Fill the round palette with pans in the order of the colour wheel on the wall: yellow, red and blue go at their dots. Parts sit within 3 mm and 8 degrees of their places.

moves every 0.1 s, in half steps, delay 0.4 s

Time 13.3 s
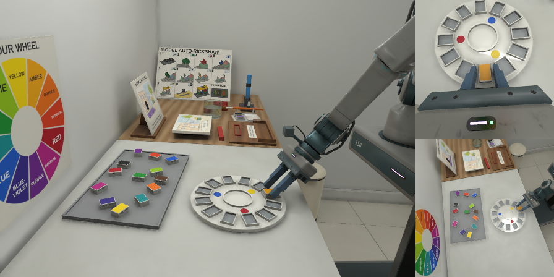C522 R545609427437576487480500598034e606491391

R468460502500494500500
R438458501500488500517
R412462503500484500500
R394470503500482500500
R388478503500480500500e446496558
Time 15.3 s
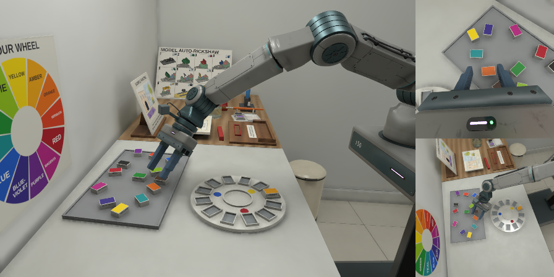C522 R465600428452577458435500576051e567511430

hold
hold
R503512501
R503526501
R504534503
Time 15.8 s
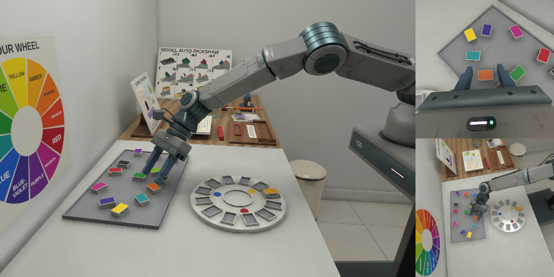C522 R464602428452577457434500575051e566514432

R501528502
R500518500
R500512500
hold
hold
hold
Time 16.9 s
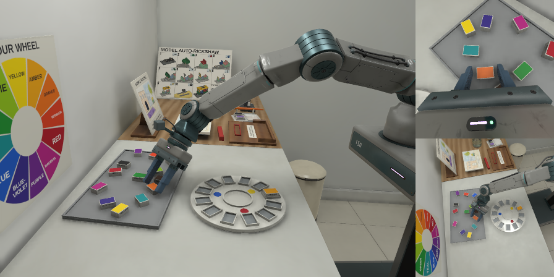C522 R464609428452577457434500575042e564518433

R500482500
R510466497500498500500
R529456495500496500500
R556450491500490500500e529434477
R585456483500484500500
R604466480502480499500
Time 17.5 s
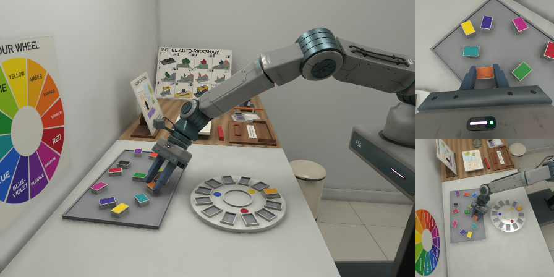C522 R464607428452577457434500575036e565515432

R612476479502478499500
R615484480499478498500e542434486
R616488479499478498500e541444484
R616492477499476498500e540448487
R616496477499476498500e538452490
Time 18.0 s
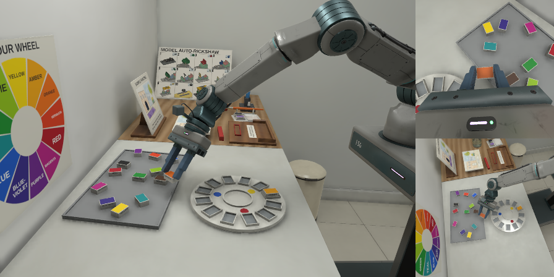C522 R483596424457577453426499567036e574496427

R616502479501478497500e537458493
R618504478502478499500e536462491
R616508479500476500500e530468492
R612514479499476498500e523478493
R599522483499480498500e516488492
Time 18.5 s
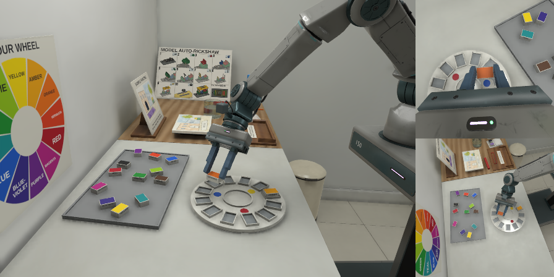C522 R509594419466576445415500553036e583485425

R582526485499484498500e508498489
R556526491500490500500
R529524495502494499500
R513518498
hold
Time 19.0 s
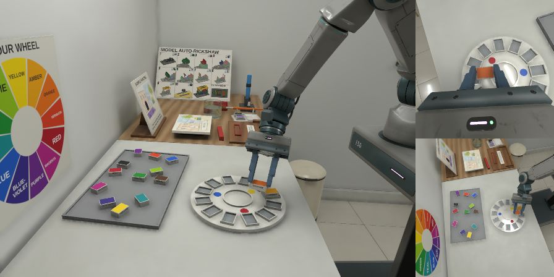C522 R540597414478576440406500535036e590477422

hold
hold
hold
R501510497
R501520497
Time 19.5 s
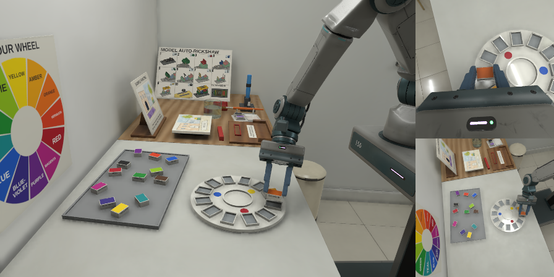C522 R546602413480577439405500531036e589479421

R502524499
R501520502
R500516500
R500514500
R502512499
R502512499500500500500
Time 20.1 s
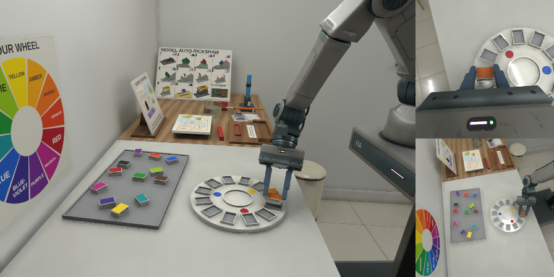C522 R546605412480577439405500531036e587482420

hold
hold
R500502500500500500510
hold
R498498501
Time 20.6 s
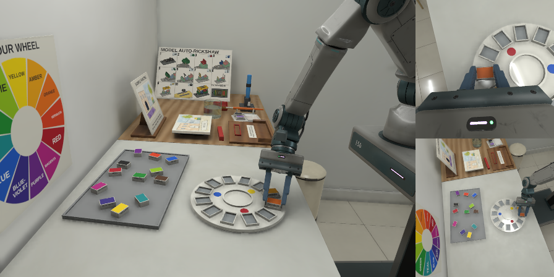C522 R546608412480577439405500531036e585485420

R498486501
R495476504500502500500
R482466513500510500500
R466462526500518500493
R446464540500528500500e509480513
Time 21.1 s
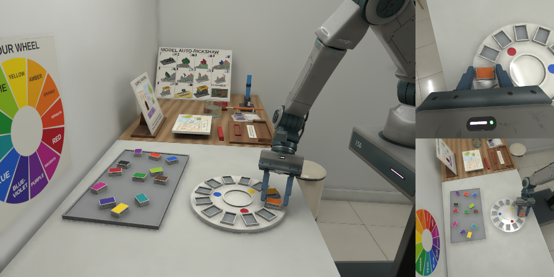C522 R546608412480577439405500531046e586484420

R435472550500536500500
R428478553500540500500
R427482556498540501500
R427486556499538503500
R429490555501538502500
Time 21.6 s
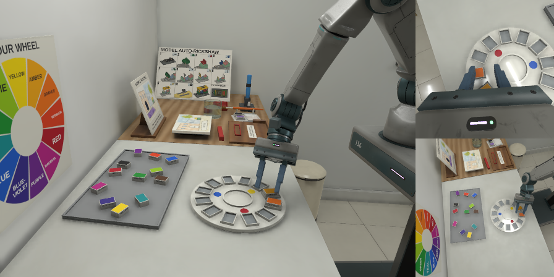C522 R538600419471577443411500545039e588479424

R428490553501538502500e491508504
R429490555500540500500e490512503
R429492555500540500500
R429494555501540502500
R429496555501538502500
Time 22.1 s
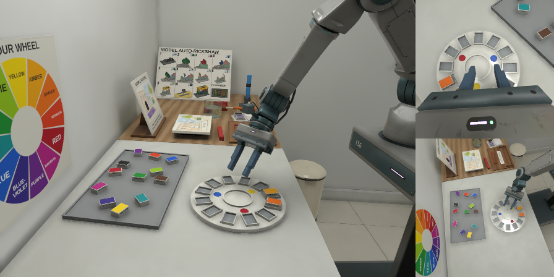C522 R519596432453576456431500573039e586479428

R431498554501538502500
R429498555501540502500
R431498554500540500500
R431498554500538500500
R430502557501538502500e475530512
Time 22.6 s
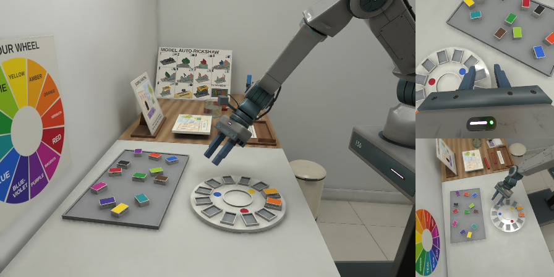C522 R501595446441576474460500592039e582483430

R429504555501540502500e472532516
R432504551501538502500e472530529
R441504547500534500500e475524539
R450506540500528500500e477522540
R452504534499526503500e478532515
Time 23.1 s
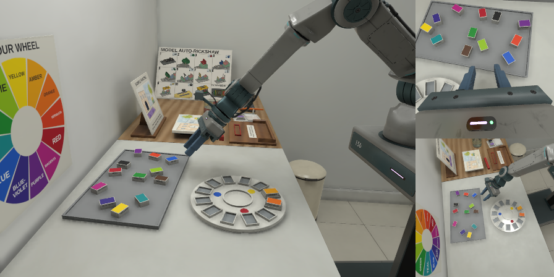C522 R482595460435576496494500600039e576490434

R450508540499528503500e475566468
R444510541499530503500
R444512536501530502500
R452516534501526502500
R468520525500520500500
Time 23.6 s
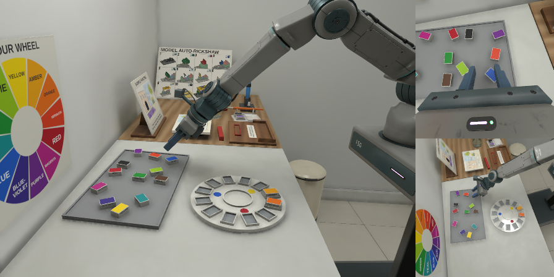C522 R468596472436576513521500598039e569499438

R480520514500512500500
R491514504
hold
hold
hold
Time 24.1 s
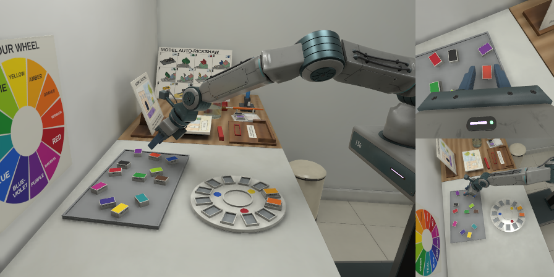C522 R457601480441576527542500591039e564522430

R500502500
R502514504498502501500
R503528505
R503534505500502500500
R501530502
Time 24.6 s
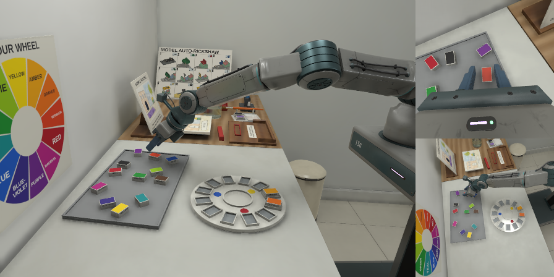C522 R456602480441576528542500591039e564523430

R500520500
R500510500
R500504500
hold
R500500500500500500482
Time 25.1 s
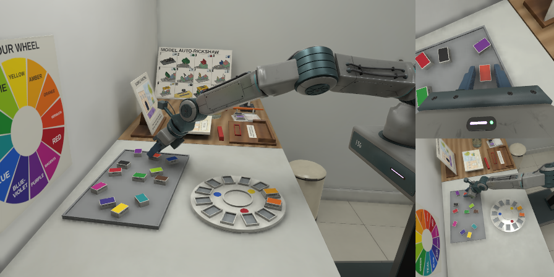C522 R457609481441576528544500590039e563527431

hold
hold
hold
hold
R500488500500500500495
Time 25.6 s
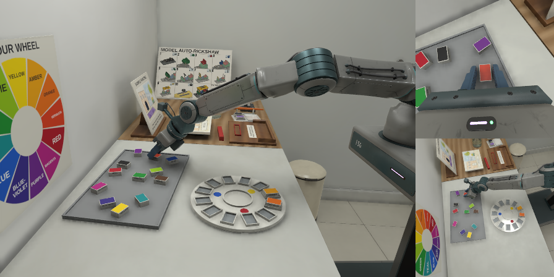C522 R457610481441576528544500590024e563527431

R504476498
R514462487502500504500
R529456473504500507500
R549458454505502511500
R565464442506504513500
R574478437506506513500
R576482436508506512500
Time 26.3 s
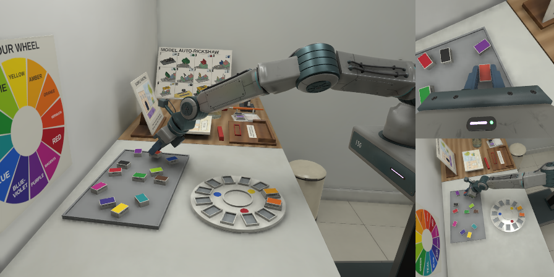C522 R458604480440575529544500590024e566520428

R575484434507506510500
R576486427504506509500
R578490424504508507500
R578492428504508507500
R578494428503510505500
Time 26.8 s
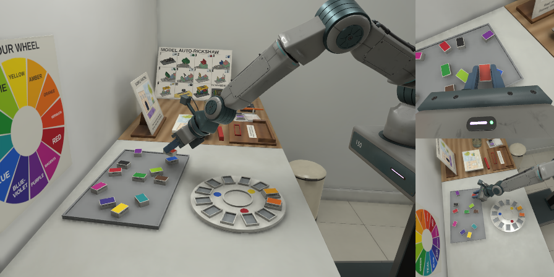C522 R475597465433566535547500588024e575494428

R578496426501512502500
R578496426502512499500
R579498426499512498500
R581502425497514495500e548484457
R579504426494516492500e545484465
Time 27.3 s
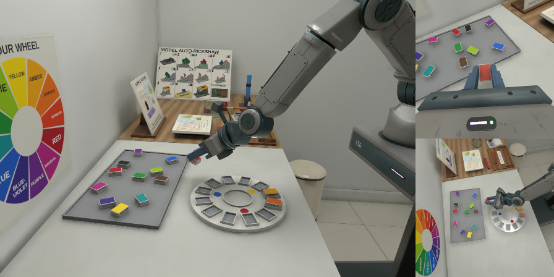C522 R495594445432561542553501585024e587486415

R579506426493516490500e536484478
R579508426491516491500e526484489
R580512427490516489500
R578518426489516487500
R567520436489514487500
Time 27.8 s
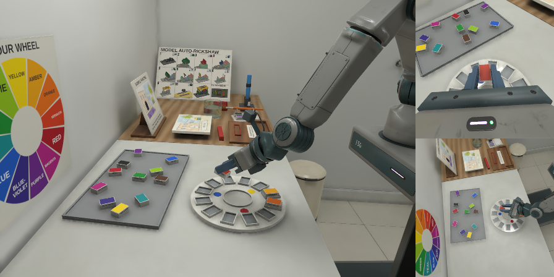C522 R516594426440564548562500578024e598482406

R551522450490512489500
R534522470493508495500
R517522485496506497500
R506514495
R502506499499500498500
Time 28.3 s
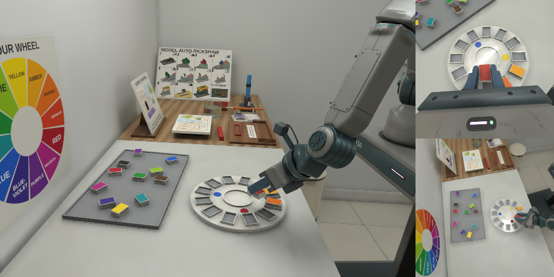C522 R535598408453573549572500569024e601480404

hold
hold
R500512500
R501522502
R501524502
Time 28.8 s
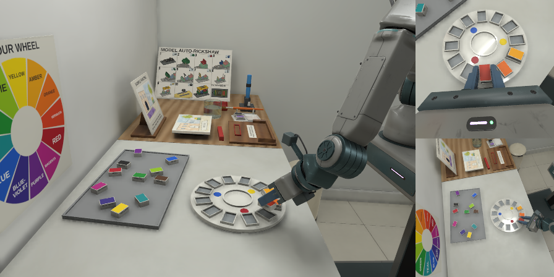C522 R538602405456576549574500567024e601482403

R500518500
R500516500
R500514500
R500510500
R500506500
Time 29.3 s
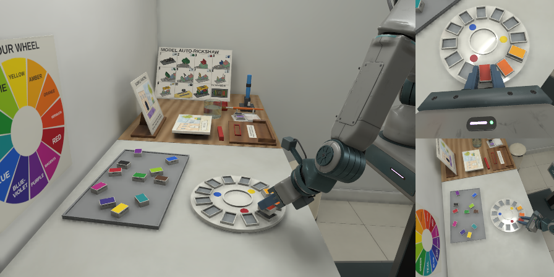C522 R539605405457576549574500567024e600485401

R500504500
hold
hold
R500502500500502500510
hold
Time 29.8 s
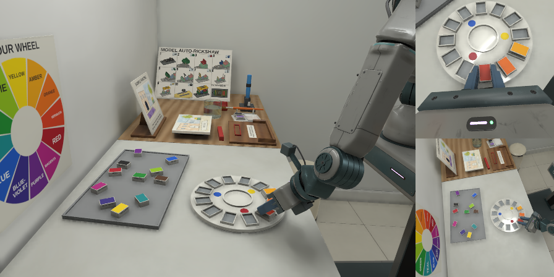C522 R539608405456576548574500567024e599486400

hold
hold
R500492500
R500480500
R490468503500494500500
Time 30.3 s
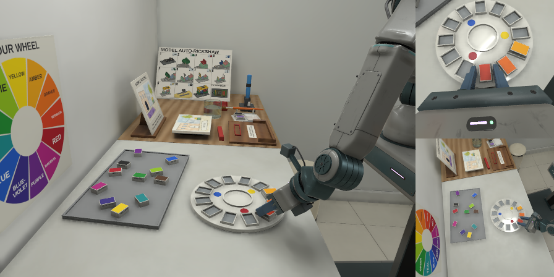C522 R539609405457576549575500566034e599487400

R474460502500486500500
R452458501500476500505
R436464502500468500500
R426472503500464500500
R423478502500462500500
R423482502500462500500
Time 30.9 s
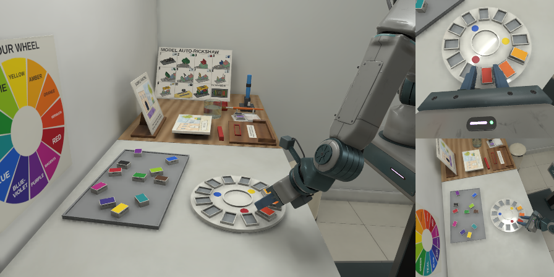C522 R535602405454576546570500571035e600481404

R425486501499462498500
R425490501499462498500
R425492501500460500500
R426494503500460500500
R427494500498462501500e475516517
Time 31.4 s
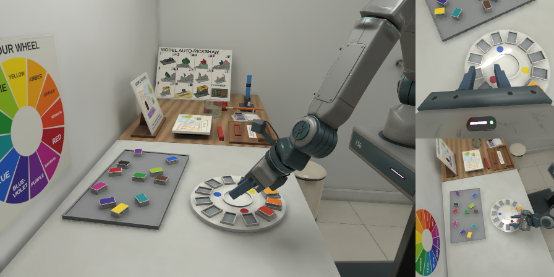C522 R516596406442576529544499590039e596479411

R423496502498462501500
R426500498500462500500
R424502499500462500500
R426506498499460498500
R425506501499462498500
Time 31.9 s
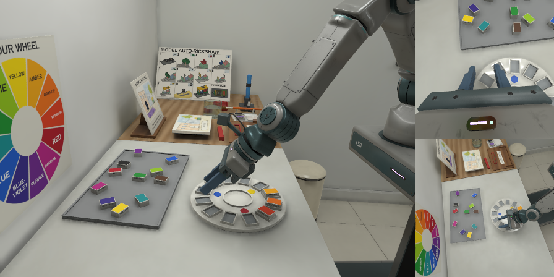C522 R497594406436576508511500599039e589483417

R427510500500462500500
R435516499498466501500
R445522502498472501500
R461522501498480501500
R477520498500488500500
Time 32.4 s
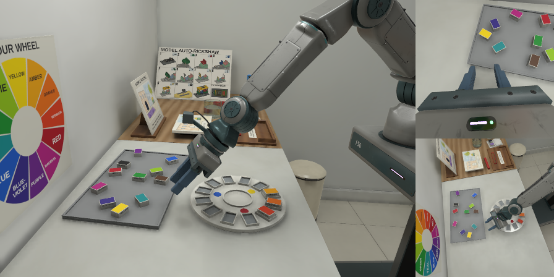C522 R478595406438577486478499597039e577492427

R488514499
R497508499498498501500
hold
hold
hold
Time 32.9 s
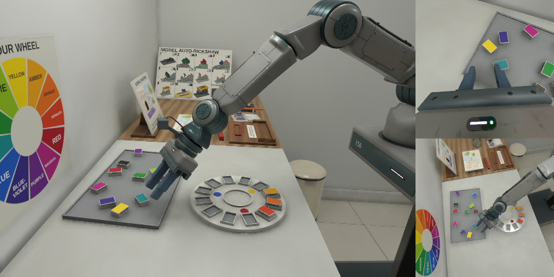C522 R468600406441577474460500592039e570500434

hold
B501500499
B509500491
B524499476
R496502502 B540498459
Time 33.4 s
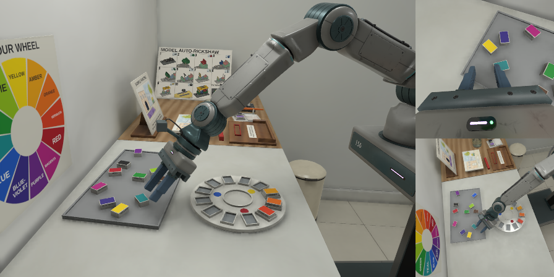C522 R468601406441576473459500591039e569501435

R494504505 B551498448
R498502505 B554497447
R501500502500500500500 B550498452
B538499463
R501498497 B521499481
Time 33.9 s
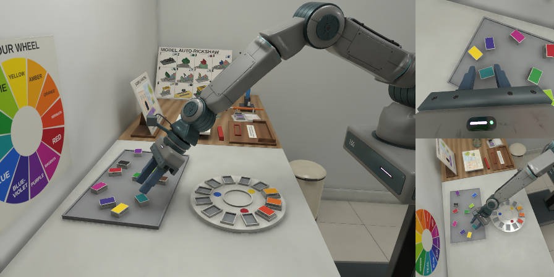C522 R453601422439576478466500594039e553501445

R504494494
R504494494
hold
hold
hold
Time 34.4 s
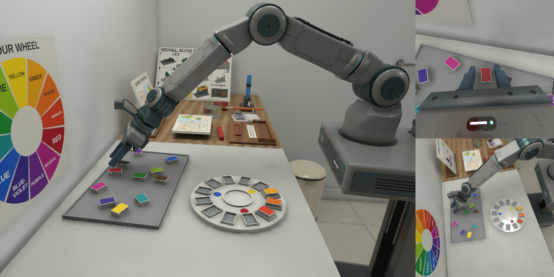C522 R430602451437577486479501598039e536501458

hold
hold
R500502500
R499518503
R501534506
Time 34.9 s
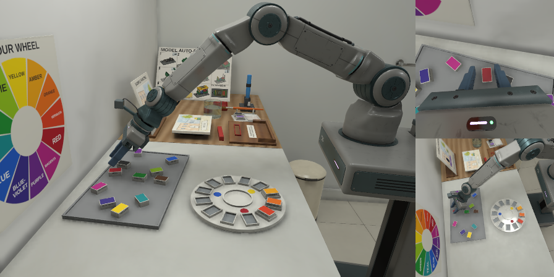C522 R431601450437576486479500598039e537501457

R501538506
R499530503
R500518500
R502514499
hold
hold
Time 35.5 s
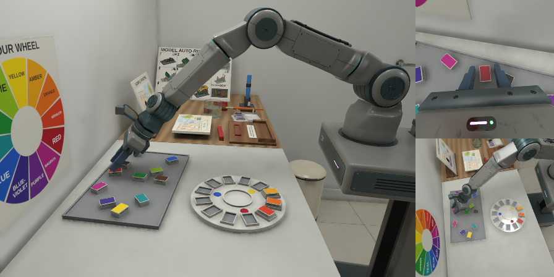C522 R431607451437576486479500598039e535506460

hold
R500500500502500499482
hold
R499500498500500500500
R501500502500500500495
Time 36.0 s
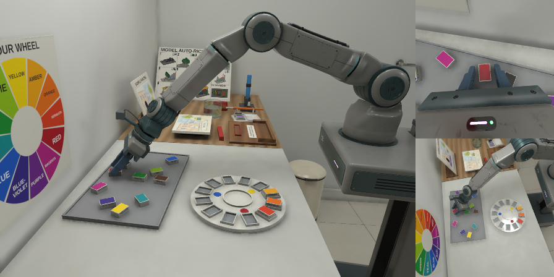C522 R431609451437576486479500598039e534507462

R501492502
R500482500500500500500
R508468494500496500500
R525458488500488500500
R549456476499478498500
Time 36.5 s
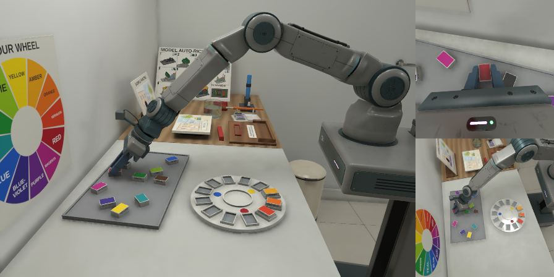C522 R431609451437577487479500598024e534506460

R569464468499470498500
R581474460499462498500
R584478457500460500500
R584482454497460499500
R586486453497460499500
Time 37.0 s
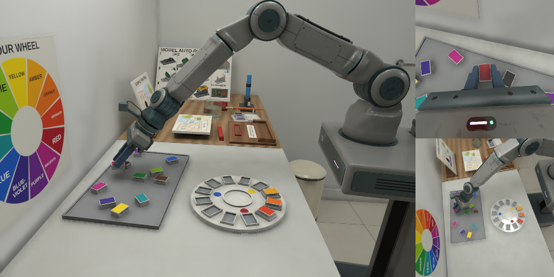C522 R438600447439577480469500595024e539495467

R586488453499458498500
R586490453500458500500
R584492454500460500500
R585494456499460498500
R584496459499460498500
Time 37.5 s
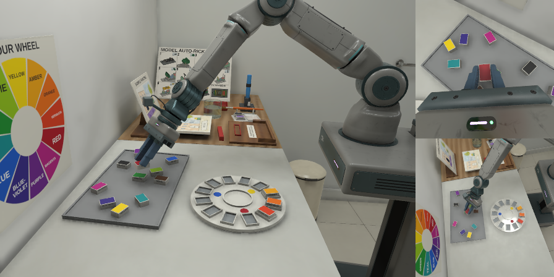C522 R459595436449577461439500579024e546487484

R584496459499460498500
R584498459499460498500
R585498456500460500500
R585500456500462500500
R584502459499462498500
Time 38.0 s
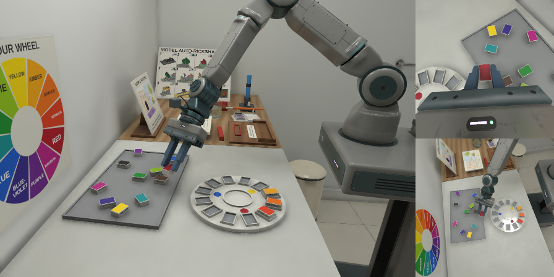C522 R480593425466577446415499553024e551482488

R584504459499460498500e501496493
R584506459500460500500
R584508459500460500500
R584510459500462500500
R575516463499466498500
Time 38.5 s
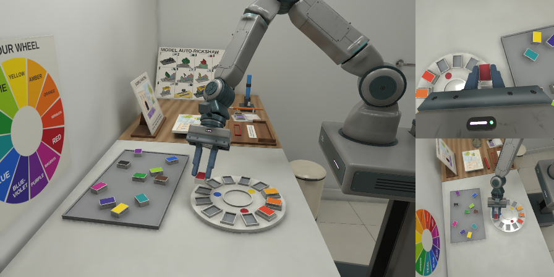C522 R502593414487577437402500521024e553480487

R562520472499472498500
R544522481502478499500
R527520487502488499500
R512514492500494500500
hold
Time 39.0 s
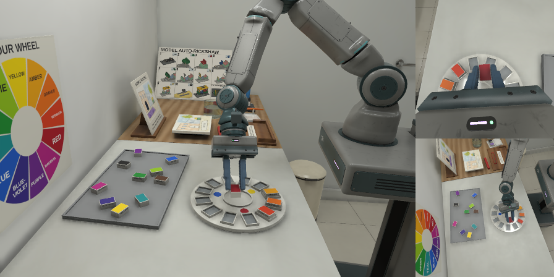C522 R523596404508576436401500488024e551481483

hold
hold
R506508484
R509518469
R507522470
